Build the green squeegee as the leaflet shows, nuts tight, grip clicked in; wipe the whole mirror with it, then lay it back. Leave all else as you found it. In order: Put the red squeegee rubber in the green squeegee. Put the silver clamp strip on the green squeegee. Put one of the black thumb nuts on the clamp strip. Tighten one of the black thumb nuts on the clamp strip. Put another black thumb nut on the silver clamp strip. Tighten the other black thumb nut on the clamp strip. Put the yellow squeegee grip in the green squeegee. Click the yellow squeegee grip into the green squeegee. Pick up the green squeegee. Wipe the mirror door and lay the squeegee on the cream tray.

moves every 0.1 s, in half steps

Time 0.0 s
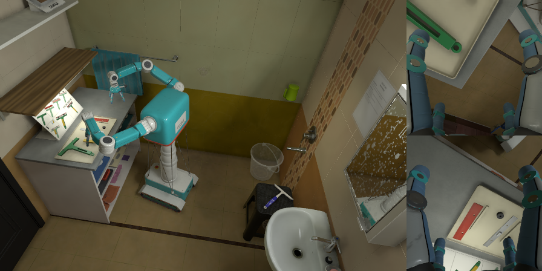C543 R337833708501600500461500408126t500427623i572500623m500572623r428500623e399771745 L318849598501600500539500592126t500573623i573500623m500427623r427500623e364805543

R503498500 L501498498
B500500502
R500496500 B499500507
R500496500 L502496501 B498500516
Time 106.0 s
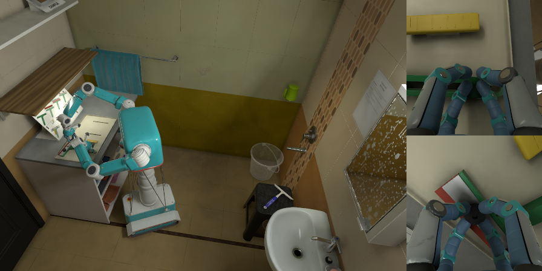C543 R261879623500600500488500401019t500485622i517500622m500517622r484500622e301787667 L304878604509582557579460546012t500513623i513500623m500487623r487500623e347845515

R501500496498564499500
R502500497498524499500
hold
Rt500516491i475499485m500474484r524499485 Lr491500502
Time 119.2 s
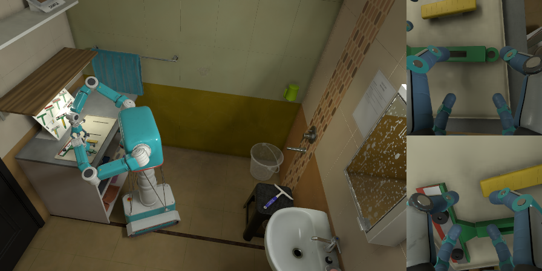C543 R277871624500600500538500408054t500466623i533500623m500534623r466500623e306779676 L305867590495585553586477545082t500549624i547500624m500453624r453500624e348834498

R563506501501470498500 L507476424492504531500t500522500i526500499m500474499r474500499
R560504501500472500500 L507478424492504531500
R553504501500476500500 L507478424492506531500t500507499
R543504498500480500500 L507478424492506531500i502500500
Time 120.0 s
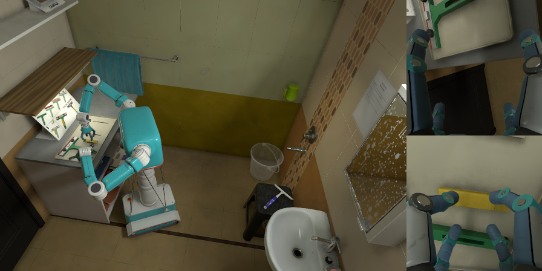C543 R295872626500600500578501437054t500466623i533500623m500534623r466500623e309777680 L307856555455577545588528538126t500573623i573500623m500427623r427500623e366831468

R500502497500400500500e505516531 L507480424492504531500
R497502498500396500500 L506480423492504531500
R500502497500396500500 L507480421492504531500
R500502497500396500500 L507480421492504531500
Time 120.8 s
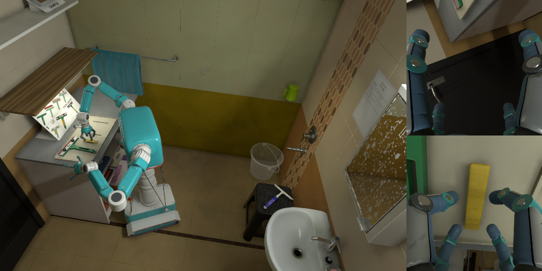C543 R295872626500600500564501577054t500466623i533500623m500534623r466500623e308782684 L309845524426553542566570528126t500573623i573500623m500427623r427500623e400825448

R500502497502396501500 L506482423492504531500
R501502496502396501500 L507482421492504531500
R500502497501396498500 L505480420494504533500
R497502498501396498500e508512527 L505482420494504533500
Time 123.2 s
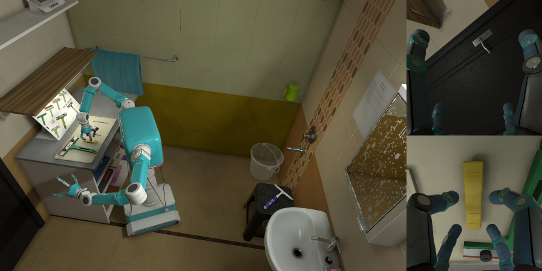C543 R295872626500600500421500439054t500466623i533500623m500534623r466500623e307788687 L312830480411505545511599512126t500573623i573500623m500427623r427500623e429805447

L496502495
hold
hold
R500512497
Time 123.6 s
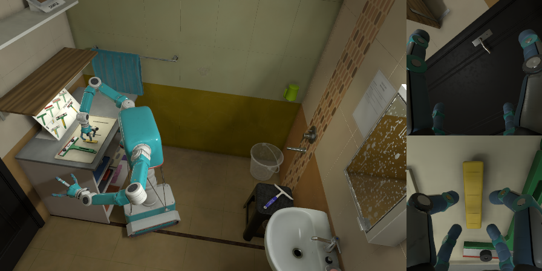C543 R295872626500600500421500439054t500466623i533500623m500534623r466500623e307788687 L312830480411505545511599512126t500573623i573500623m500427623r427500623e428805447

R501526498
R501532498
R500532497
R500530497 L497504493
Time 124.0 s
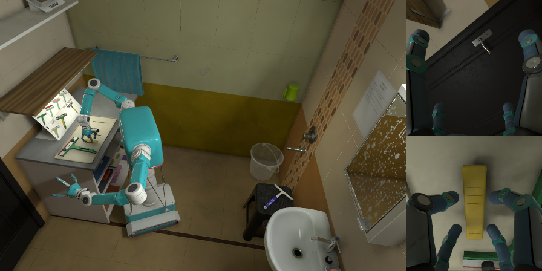C543 R296878626500600500421500439054t500466623i533500623m500534623r466500623e305790686 L312830480411505545511599512126t500573623i573500623m500427623r427500623e428805447

R500524497
R500516497
hold
hold
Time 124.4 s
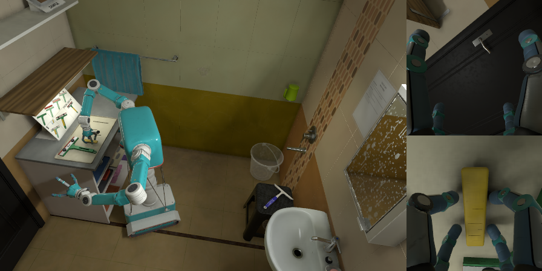C543 R296881626500600500421500439054t500466623i533500623m500534623r466500623e305792686 L312830480411505545511599512126t500573623i573500623m500427623r427500623e428805447

Rt500502500i497500500m500497500r503500500
Rt500505500i494500500m500494500r506500500
hold
Rt500505500i494500500m500494500r506500500
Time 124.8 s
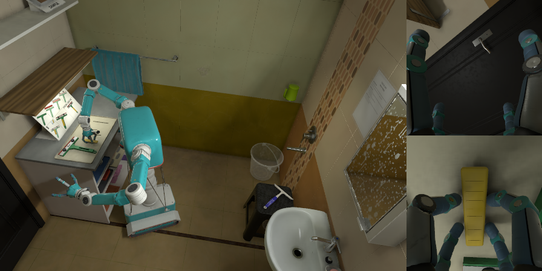C543 R296881626500600500421500439046t500470623i529500624m500529623r470500623e305792686 L312830480411505545511599512126t500573623i573500623m500427623r427500623e428805447

Rt500502500i499500499m500498499r502500499
Rt500504499i493500498m500493498r507500498
Rt500509496i484500494m500484494r515500494
Rt500515494i477500490m500477490r522500490
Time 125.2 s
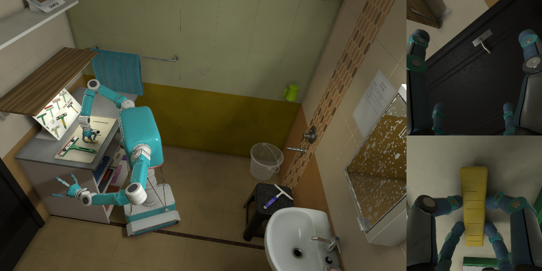C543 R296881626500600500421500439038t500474622i525500623m500525623r475500622e305792686 L312830480411505545511599512126t500573623i573500623m500427623r427500623e428805447

Rt500514494r521500490
Rr520500491
Rt500512495m500480491
Ri481500491r519500492
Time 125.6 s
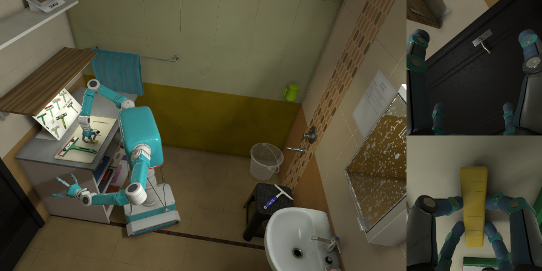C543 R296881626500600500421500439037t500475622i524500622m500525622r475500622e305792686 L312830480411505545511599512126t500573623i573500623m500427623r427500623e428805447

hold
hold
R500492497
R500480497
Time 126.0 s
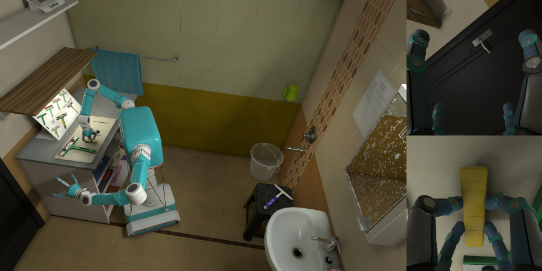C543 R296879626500600500421500439037t500475622i524500622m500525622r475500622e305792686 L312830480411505545511599512126t500573623i573500623m500427623r427500623e428805447

R499470494
R498466489e517484522
R493472475500504500500
R489484460500508500500
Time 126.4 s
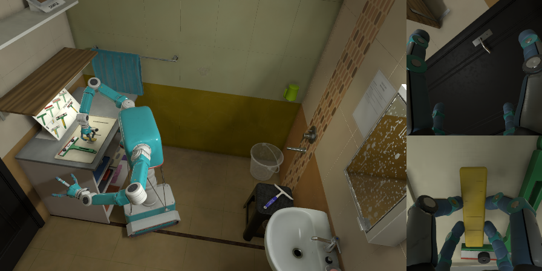C543 R295873623500600500420500440037t500475622i524500622m500525622r475500622e306788685 L312830480411504545511599512126t500573623i573500623m500427623r427500623e428805447

R486494451500510500500
R485500448500510500500
R488502455500508500500
R492502470500506500500
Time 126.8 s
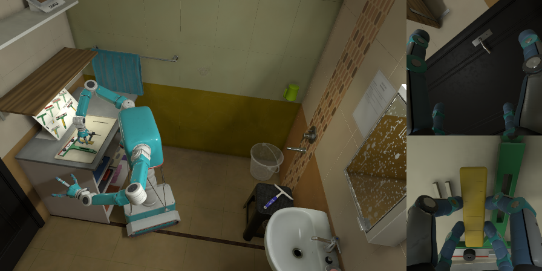C543 R293872614500600500416500446037t500475622i524500622m500525622r475500622e302788676 L312830480411505545511599512126t500573623i573500623m500427623r427500623e428805447

R494502484500504500500
hold
hold
R497506483
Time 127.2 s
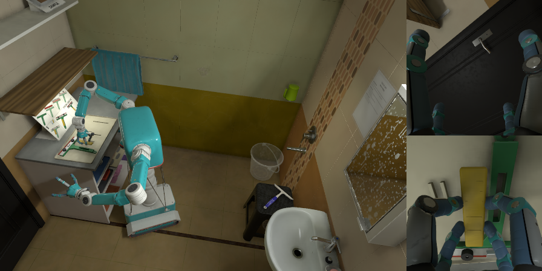C543 R292872612500600500415500447037t500475622i524500622m500525622r475500622e302788675 L312830480411505545511599512126t500573623i573500623m500427623r427500623e428805447

R493510468
R491514457
R490516456e493510483
R493518468
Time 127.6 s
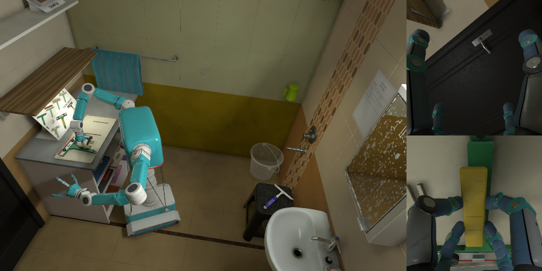C543 R291875605500600500416500447037t500475622i524500622m500525622r475500622e299790667 L312830480411505545511599512126t500573623i573500623m500427623r427500623e428805447

R496518482
R497514493
R500510497
R500508497
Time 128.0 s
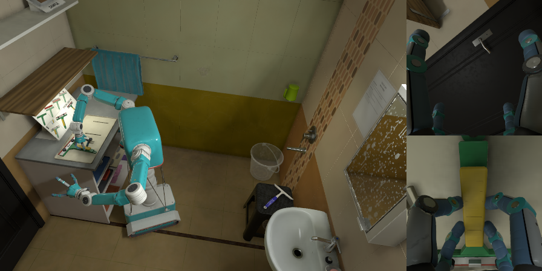C543 R290877603500600499415500447037t500475622i524500622m500525622r475500622e299791665 L312830480411505545511599512126t500573623i573500623m500427623r427500623e428805447

R501508496
R500508497
hold
R498504499
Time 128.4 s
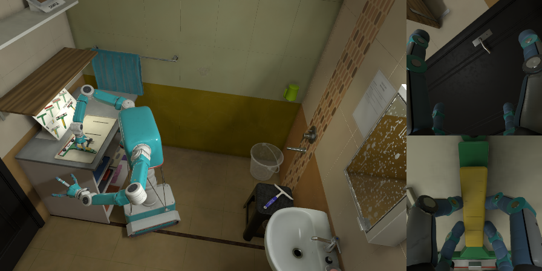C543 R291878603500600500415500447037t500475622i524500622m500525622r475500622e298792665 L312830480411505545511599512126t500573623i573500623m500427623r427500623e428805447

hold
hold
Rt500506498i490500496m500490496r510500497
Rt500501500i499500500m500499500r501500500
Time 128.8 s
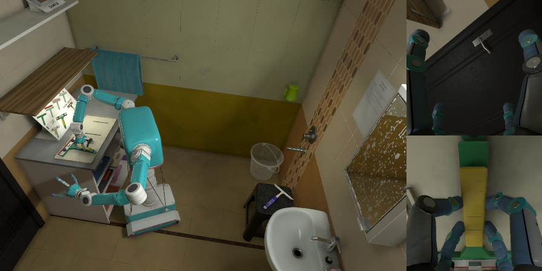C543 R290878604500600500416500446038t500474622i525500622m500525622r475500622e298792665 L312830480411505545511599512126t500573623i573500623m500427623r427500623e428805447

Rt500499500i501500500m500501500r499500500
Rt500498500i502500500m500502500r498500500
Rt500498500i502500500m500502500r498500500
hold
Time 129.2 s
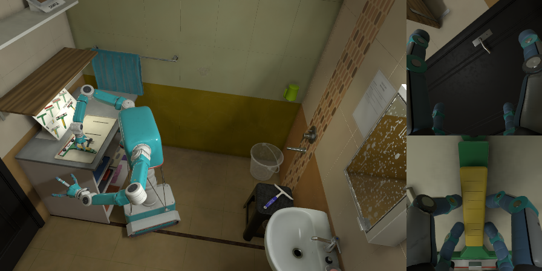C543 R290878604500600500416500447043t500472622i527500623m500528623r472500623e298792665 L312830480411505545511599512126t500573623i573500623m500427623r427500623e428805447

Rt500499500
Rr499500499
R498498496
R501488496
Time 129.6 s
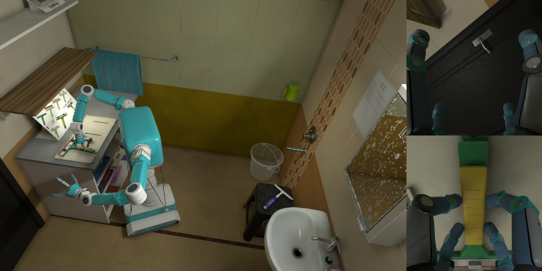C543 R290878603500600500415500447044t500471622i528500623m500528623r471500622e298792665 L312830480411505545511599512126t500573623i573500623m500427623r427500623e428805447

R501480496
R500482497i502500500m500502500r499500501
R500488497t500499500i503500500m500503500r498500501
Rt500498500
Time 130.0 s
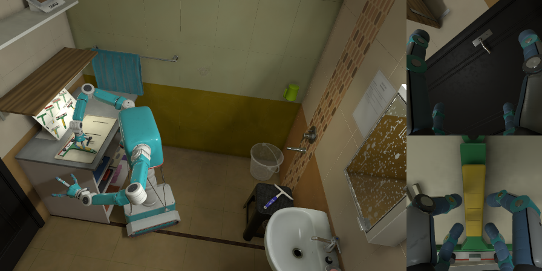C543 R291874603500600499416500446046t500470622i530500623m500530623r470500623e299790666 L312830480411505545511599512126t500573623i573500623m500427623r427500623e428805447

Ri502500500
Rt500503500i496500500m500496500r503500500
Rt500510500i489500500m500488500r511500500
Rt500510500i489500500
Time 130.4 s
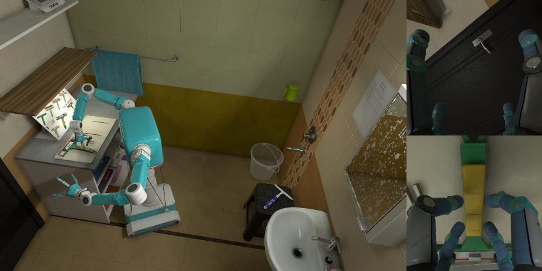C543 R291874603500600500416500446036t500475622i525500623m500525623r475500623e299790666 L312830480411505545511599512126t500573623i573500623m500427623r427500623e428805447

Rt500510501i488500500m500488500r511500500
Ri494500500m500494500
Rt500508497i487500494m500486494r513500495
Rt500503500i497500500m500497500r502500500
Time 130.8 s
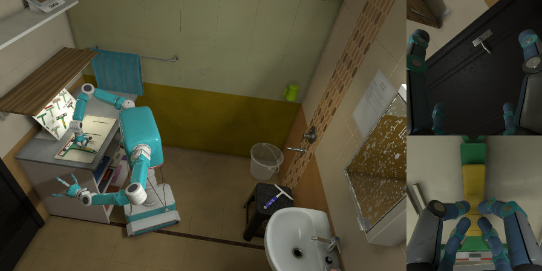C543 R291874603500600500416500446014t500485622i513500621m500512621r487500621e299790666 L312830480411505545511599512126t500573623i573500623m500427623r427500623e428805447

Rt500506498i493500497m500492497r507500497
Rt500515492i480500488m500480488r520500488
Rt500501499i498500499m500498499r502500499
Rt500508495i488500493m500487492r512500493
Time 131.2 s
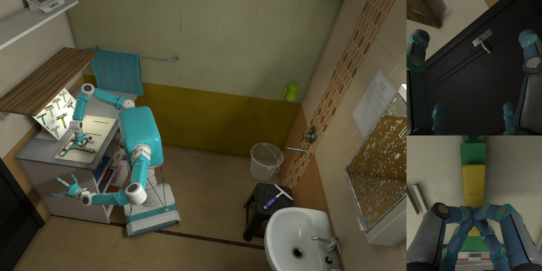C543 R291874603500600500416500446003t500491620i507500619m500507619r492500619e299790666 L312830480411505545511599512126t500573623i573500623m500427623r427500623e428805447

Rt500495504i506500505m500507504r494500505
Rt500499501i500500501m500500501r499500501
Rt500497502i502500502m500501502r497500502
Rt500497502i504500502m500504502r496500502
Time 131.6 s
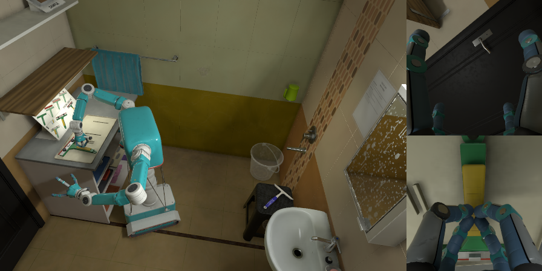C543 R291874603500600500416500446006t500489621i509500621m500509621r491500621e299790666 L312830480411505545511599512126t500573623i573500623m500427623r427500623e428805447

R498510496
R498516496r497500502
R500518497
R500514497
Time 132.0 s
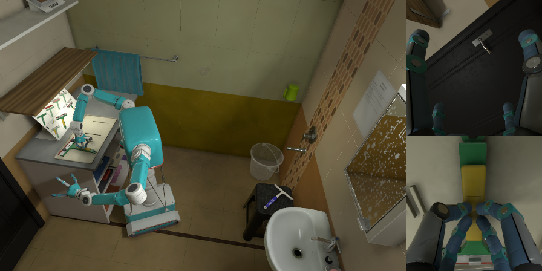C543 R291876603500600500415500447013t500487623i513500623m500513623r487500623e299791665 L312830480411505545511599512126t500573623i573500623m500427623r427500623e428805447

R500514497
R500518497
R500520497
R498524499
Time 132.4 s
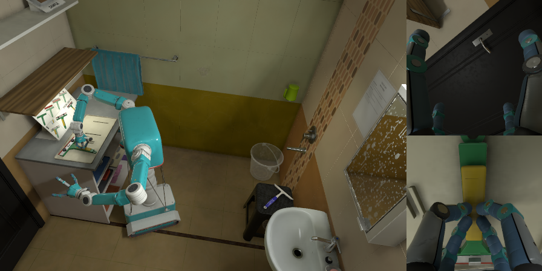C543 R291876603500600499415499447013t500487623i513500623m500513623r487500623e299791665 L312830480411504545511599512126t500573623i573500623m500427623r427500623e428805447

hold
Ri501500501
hold
hold
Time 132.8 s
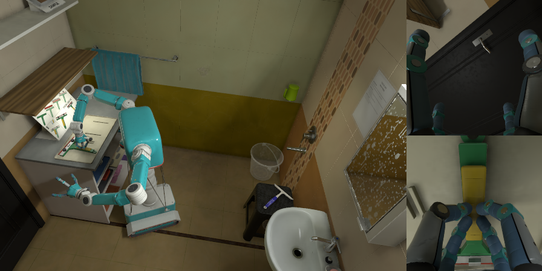C543 R291876603500600499416499447013t500487623i512500623m500513623r487500623e299792665 L312830480411504545511599512126t500573623i573500623m500427623r427500623e428805447

R498510499i502500501m500500501
R496496499t500494501i507500501m500506501r494500501
R479486502t500484501i517500501m500516501r484500501
R463478503t500478500i523500500m500523500r478500500
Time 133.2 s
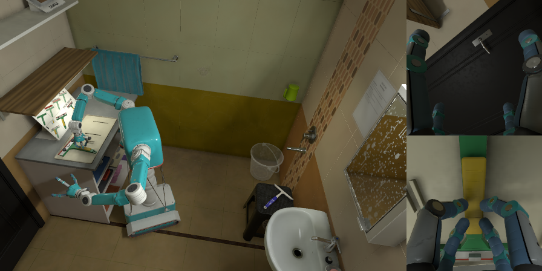C543 R288874604500600500416500446031t500477624i522500624m500522624r479500624e299791666 L312830480411505545511599512126t500573623i573500623m500427623r427500623e428805447

R454478506t500482499r481500499e506496529
R450480508t500490499r488500499e506496529
R458486507
R473492503r498500500
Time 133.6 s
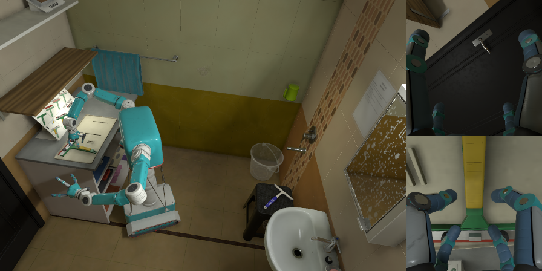C543 R279870606500600499416500446060t500463623i537500623m500536623r464500623e299790667 L312830480411505545511599512126t500573623i573500623m500427623r427500623e428805447

R486498500
hold
hold
hold
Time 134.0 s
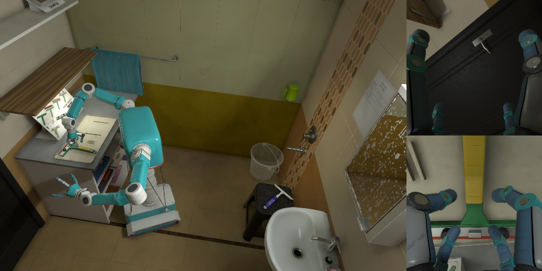C543 R278870606500600499416500446060t500463623i537500623m500537623r463500623e299790667 L312830480411505545511599512126t500573623i573500623m500427623r427500623e428805447

hold
hold
hold
hold
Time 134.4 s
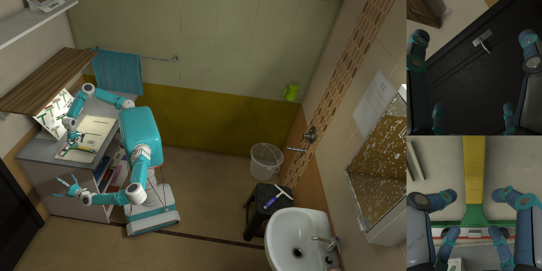C543 R278870606500600499416500446060t500463623i537500623m500537623r463500623e299790667 L312830480411505545511599512126t500573623i573500623m500427623r427500623e428805447

hold
R500514497
R500528497
R500538497
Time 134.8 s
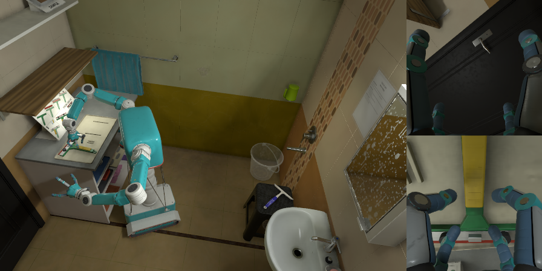C543 R278873606500600499416500446060t500463623i537500623m500537623r463500623e299791667 L312830480411505545511599512126t500573623i573500623m500427623r427500623e428805447

R498542496501498498500
R498540496
R500532497
R500526497
